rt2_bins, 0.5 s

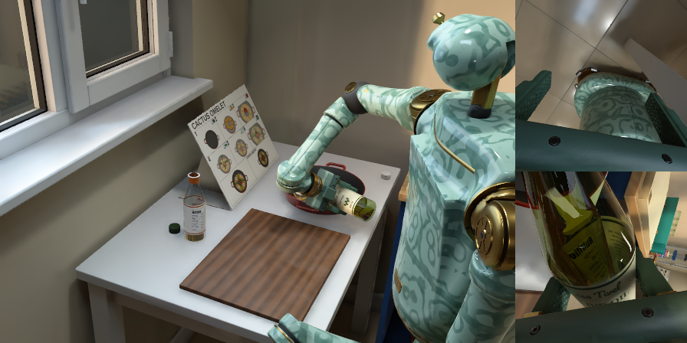R 197 -475 850, -84 -27 -48, -36 -38 85, 63. L 377 165 709, 0 0 -100, 0 -100 0, 110. Base. Camera 442 931 1662, 1 -89 -46, -100 -4 4

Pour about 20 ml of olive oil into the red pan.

0 128 128 128 128 128 128 132 128 128 128 128 128 128 0 128 128 128
